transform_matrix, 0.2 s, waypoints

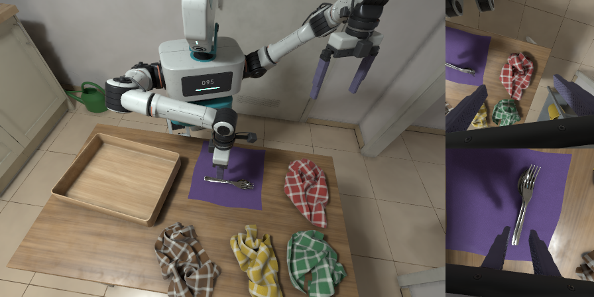R 468 -23 87, 1 0 -100, 92 -39 1, 36. L 433 331 369, 15 0 -99, 0 100 0, 128. Base. Camera 870 -168 800, -56 20 -80, 26 96 6
right matrix: 0.393 0.919 0.006 0.468 0.919 -0.393 0.000 -0.023 0.002 0.005 -1.000 0.087; gripper: 0.036
left matrix: -0.988 0.000 0.152 0.433 0.001 1.000 0.002 0.331 -0.152 0.003 -0.988 0.369; gripper: 0.128
base: 0.000 0.000 0.000

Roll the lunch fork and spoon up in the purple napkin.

right matrix: 0.393 0.919 0.000 0.459 0.919 -0.393 -0.004 -0.048 -0.003 0.002 -1.000 0.106
